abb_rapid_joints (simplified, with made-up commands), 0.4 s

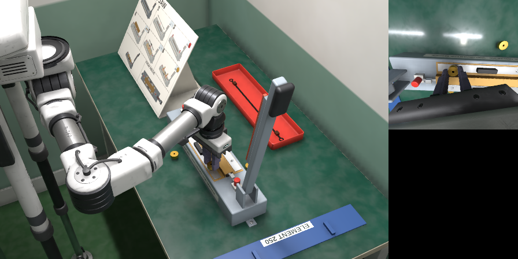R joints 86 88 -90 122 -92 91 10, 613 -176 89, 1 0 -100, -43 90 0, 22. Torso joints 588. Base. Camera 359 -1028 1055, 17 71 -69, 96 -27 -3
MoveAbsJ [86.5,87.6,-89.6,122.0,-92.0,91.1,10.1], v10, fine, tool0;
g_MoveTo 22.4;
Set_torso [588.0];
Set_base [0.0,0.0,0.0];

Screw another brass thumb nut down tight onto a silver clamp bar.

MoveAbsJ [86.4,87.2,-89.0,121.9,-91.8,92.3,63.8], v10, fine, tool0;
g_MoveTo 17.6;
Set_torso [585.4];
Set_base [-0.1,0.0,0.0];
